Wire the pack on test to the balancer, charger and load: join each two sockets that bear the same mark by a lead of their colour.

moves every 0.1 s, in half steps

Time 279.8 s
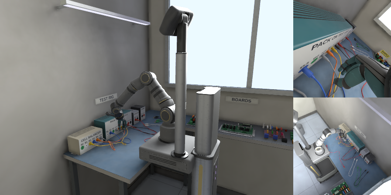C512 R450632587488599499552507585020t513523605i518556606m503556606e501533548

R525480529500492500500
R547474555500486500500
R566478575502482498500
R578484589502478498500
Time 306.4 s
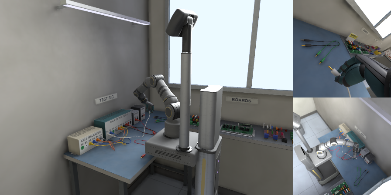C512 R504620651496599510599503512006t513529605i517549606m503546605e516541579

B520526499
B526535499
B527536499
B522529500
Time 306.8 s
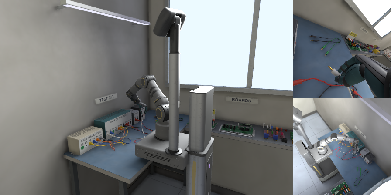C512 R488620644496599510599502512006t513529605i517549606m503546605e502541573

B513517500
hold
hold
hold
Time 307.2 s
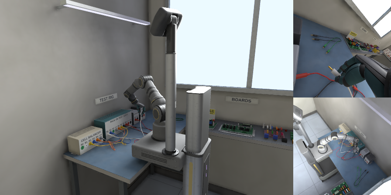C512 R485620643496599510599503512006t513529605i517549606m503546605e497541571

hold
hold
hold
R514490488
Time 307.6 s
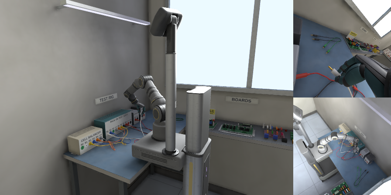C512 R485620643496599510599502512006t513529605i517549606m503546605e497541571

R528478470
R539466438498494500500
R540462410494488499500t502517494i500489496
R524468386492484499500t502519493i499488495m501493497
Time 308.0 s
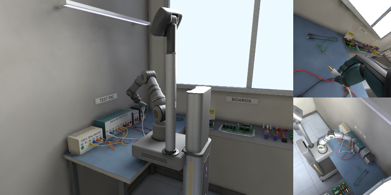C512 R491615632496600508599503516006t513529605i518549606m503546605e502532563

R508478377490480498500t502521492i499486494
R488488372490480498500t502522491
R474494373488478498500
R462500373490478498500
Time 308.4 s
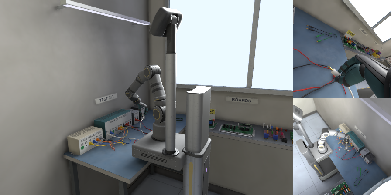C512 R490613612496600503596503527006t512529605i517549606m503546605e508523548

R455506376491478496500
R446510379492478497500
R442514380492476499500
R437516383494476499500
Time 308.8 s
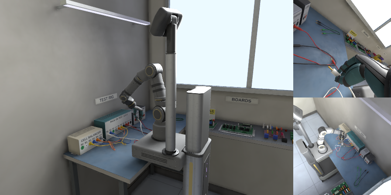C512 R481614590497600499592503540006t512529605i517549606m503546605e510520539

R435518387494478499500
R432520390496478499500
R428522392498478502500
R425524393500478502500
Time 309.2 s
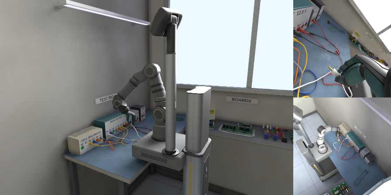C512 R468618568498600497584504554006t512529605i517549606m503546605e507520536

R421524397502478502500
R418526400501478504500e446520507
R416528404503478505500
R413532407503478507500
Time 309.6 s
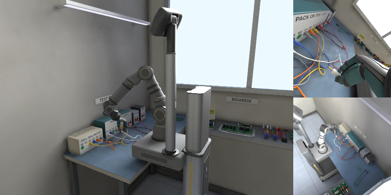C512 R454623550497600499576504564006t512529605i517549606m503546606e498523537

R410534411505478507500
R405536416505478509500
R402536422505478509500
R398538433506478509500
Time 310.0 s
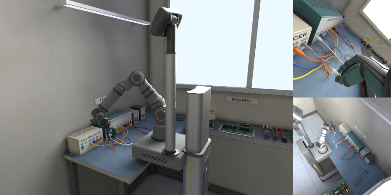C512 R437629535492600501567504574006t512529605i517549606m503546606e484531535

R394542445506478511500
R391544462506480511500
R394542481504482511500
R413534499505486509500e455560492
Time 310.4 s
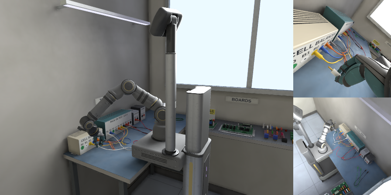C512 R418637528487599503557505582006t512529605i517549606m503546606e471543530

R437524511503490507500
R461514515
R477508516t502519493i500488495
R488504510500498502500t502516494i500490496m501494497
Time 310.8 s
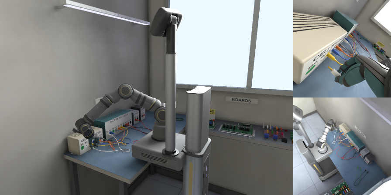C512 R411640530485599504555505584006t512529605i518549605m503546606e467550530

hold
hold
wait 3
R501498504
R503498505
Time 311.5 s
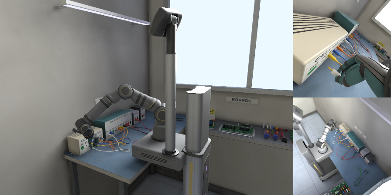C512 R410640530484599504554505584006t512529605i519549605m504547606e467550530

hold
hold
hold
R490498512499498496500
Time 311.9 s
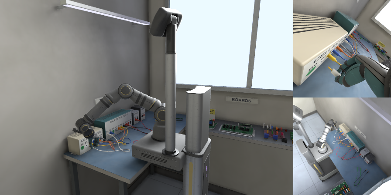C512 R410640531484599504554505584006t512529605i519549605m504547606e467550530

R480498521495496493500
R477500524
R481500517
R486500512
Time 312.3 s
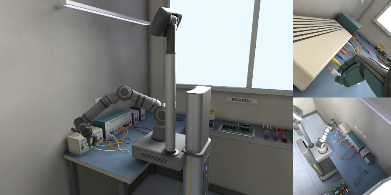C512 R407640534487599501553505585006t512529605i519549605m504547606e465552532

R486498510500500500500
R488500508
R488498508
hold
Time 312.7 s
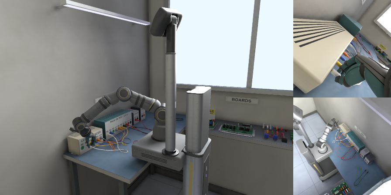C512 R405640535488599502553505585006t512529604i518548605m504547606e464554531

hold
Rt503518494i499489496m500493497
Rt503520492i498488495m500492496
Rt503522491i498486494
Rt504525489i498484493m500490495
R495498505t505528487i499482492m500489495
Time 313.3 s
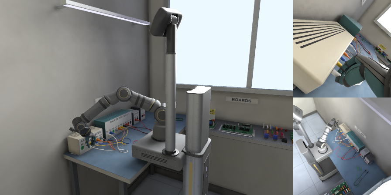C512 R404640535488599502553505585006t511529604i516548605m504547606e464554531

R490498508t505529487
R486498510t505526488i500483492m501490495
R484498509t504529486i494483492m501489494
R482498507
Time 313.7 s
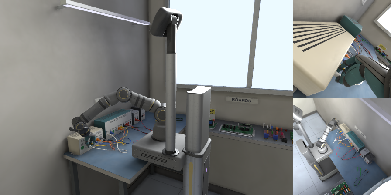C512 R403640536488599502553505585005t511529604i522547605m503547606e464556531

R482498507
R482500507
R481500507
R481500505
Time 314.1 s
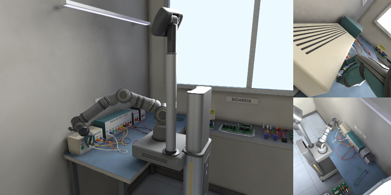C512 R402640537488599502553505585004t508530604i523546605m501547606e463557531

R483502503t507526489i494486494m503489495
R487502504t507521492i494489495m503491496
R495504503t505516495i495491497m503492497
R502502502t505512496i497492497m502493497
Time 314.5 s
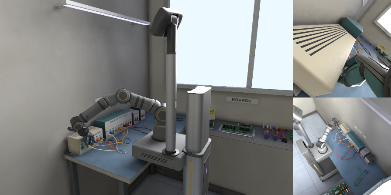C512 R401640537488599502553505585005t509531604i519548606m502548607e463557531

R508502501
R510502502t504515495i498490496m501492496
R512502500
Rm501493497
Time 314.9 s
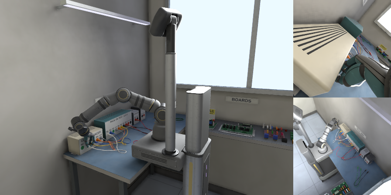C512 R402640537487599502553505585005t511529605i519547605m503546606e464556531

Rt502517494m501495498
Rt502511497i499495498
Rt501510497m501496498
hold
Ri499496499
R502500500t500507498i499499500m500500499
Rt500500499i500504500m500506499
R504498501t500496499i500508500m500509499
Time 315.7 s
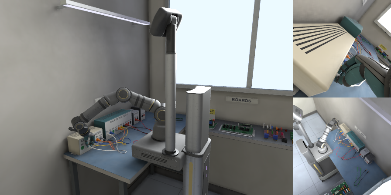C512 R402640536487599502553505585007t513528605i518548605m504547605e464555531

R509494497t500495499i500508500m500509500
R513482496t500495499
R520472491t500497500i500502500
R538466480498498500500t500499500
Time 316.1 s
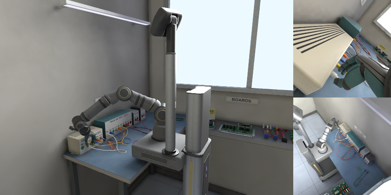C512 R404637535487599502553505585021t513523604i518556605m504556605e465553531

R554468469
R557476467496498499500e532452504
R547484474e526464505
R529490487
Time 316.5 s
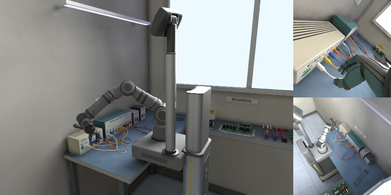C512 R412633531487599500552507585021t513523604i518556605m504556605e470544532

hold
hold
hold
B500499500
B498493500
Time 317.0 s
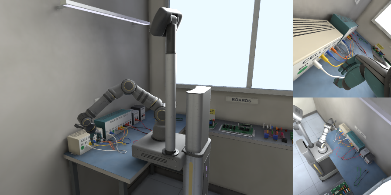C512 R415632529488599500552507585021t513523604i518556605m504556605e471543532

B495481500
B492467500
B489454500
B486444500
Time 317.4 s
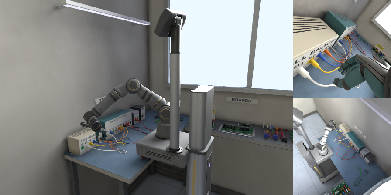C512 R423632538488599500552507585021t513523604i518556605m504556605e480543540

B484439500
B484437500
B485438500
B486443500
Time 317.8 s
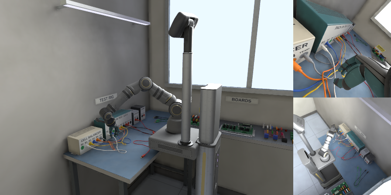C512 R442632556488599500552507585021t513523604i518556605m504556605e498543559

B488452500
B491463500
B495476500
hold
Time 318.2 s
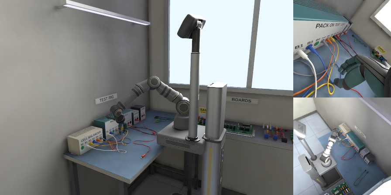C512 R453632568487599499552507585021t513523604i518556605m504556605e510543571

hold
hold
hold
hold
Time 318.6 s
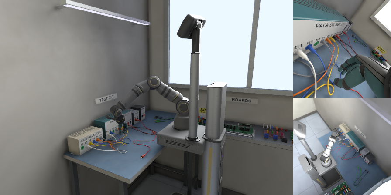C512 R454632568488599500552507585021t513523604i518556605m504556605e510543571

R513490521500496500500
R526482539500492500500t500505499i500497499m500498499
R546478571500486500500t500501500i500499500m500499500
R562480594500480500500t500505499i500497499m500498499
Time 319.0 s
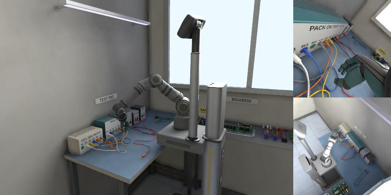C512 R457630574488599499548507587017t513525604i518554605m504555605e514539573

R572484612502478500500t501509497i500494498m500497499
R577488617502476498500t500498501i500501501m500501501
R577492617502478498500i500503501
R577494617500478498500m500502501
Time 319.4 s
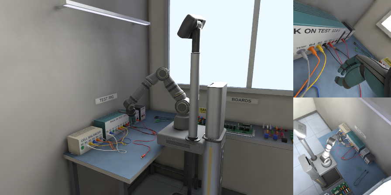C512 R470628594488599498535506593015t513526604i518553605m504555605e527528577

R577494617500478500500
R577496617500478500500t500499500
R577498617502478498500
R577500617502478498500
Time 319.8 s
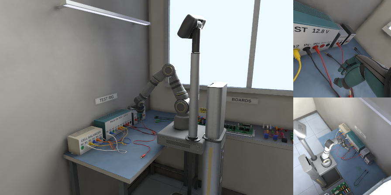C512 R484627614488599497522506597019t513523604i518555605m504555605e539523579

R577500617502478498500
R577502617502478500500
R577504617502478500500
R577504617502478500500
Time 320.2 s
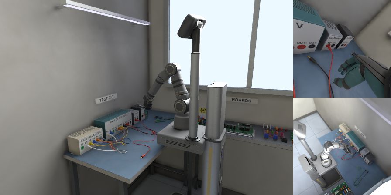C512 R497628635489599496509505600019t513523604i518555605m504555605e545521581

R577506617502478500500e522506538
R577506615502476500500
R577508617502476500500
R575510615502476500500
